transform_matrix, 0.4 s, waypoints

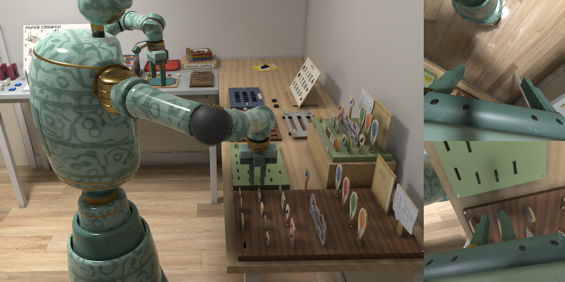R 434 -366 47, 1 0 -100, 91 -42 0, 21. L 319 222 221, 0 0 -100, 0 100 0, 110. Base. Camera -122 -1271 748, 36 81 -47, 91 -42 -2
right matrix: 0.418 0.908 0.006 0.434 0.908 -0.418 0.005 -0.366 0.007 0.003 -1.000 0.047; gripper: 0.021
left matrix: -1.000 0.000 -0.001 0.319 0.000 1.000 -0.001 0.222 0.001 -0.001 -1.000 0.221; gripper: 0.110
base: 0.000 0.000 0.000

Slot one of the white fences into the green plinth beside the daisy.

right matrix: 0.420 0.908 0.003 0.425 0.908 -0.420 0.000 -0.397 0.001 0.003 -1.000 0.020
left matrix: -1.000 0.000 0.000 0.319 0.000 1.000 0.000 0.222 0.000 0.000 -1.000 0.220
